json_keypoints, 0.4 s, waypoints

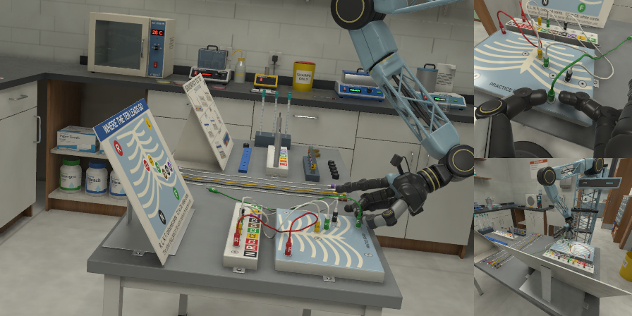R 393 -150 849, 85 5 -53, 6 -100 1, 16, tips 0 -21 158, 30 124 157, 0 19 160, -30 124 157. Camera 908 1137 1298, -15 -96 -24, -99 13 9
{"arm": {"points": [291.0, -155.3, 912.2, 391.8, -131.7, 848.7, 394.0, -168.1, 849.2], "thumb": [0.0, -21.0, 158.1], "index": [30.3, 123.9, 157.2], "middle": [0.0, 18.8, 159.8], "ring": [-30.3, 124.2, 157.5]}}

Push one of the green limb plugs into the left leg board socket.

{"arm": {"points": [302.4, -156.3, 940.8, 393.6, -130.5, 865.1, 396.6, -166.9, 865.1], "thumb": [0.0, -21.1, 157.4], "index": [30.3, 124.2, 156.9], "middle": [0.0, 18.9, 159.7], "ring": [-30.3, 124.5, 157.2]}}
